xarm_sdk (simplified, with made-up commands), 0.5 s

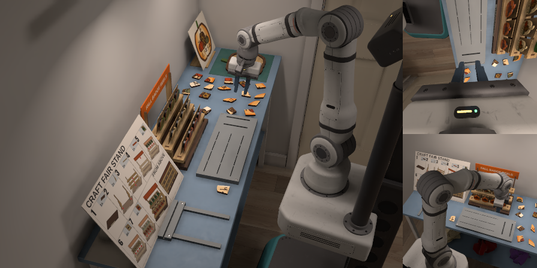R 434 -168 1017, 9 0 -100, 99 14 9, 26. Camera 1 1181 2010, 31 -69 -65, -92 -40 -1
arm.set_servo_cartesian([433.9, -168.2, 1016.9, 174.9, 0.7, 97.9])
arm.set_gripper_position(198)

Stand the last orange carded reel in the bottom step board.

arm.set_servo_cartesian([417.8, -170.4, 1021.1, 175.3, 0.8, 97.9])
